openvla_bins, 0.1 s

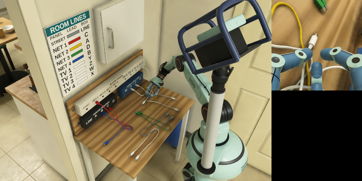R 93 31 1737, -58 81 -3, -81 -57 13, 15, tips 0 -16 147, 13 7 146, -13 8 146. Base. Camera 1200, -1 -76 -64

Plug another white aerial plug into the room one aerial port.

124 133 126 128 121 122 46 128 128 128 128 128 128 128 128 128 128 128 128
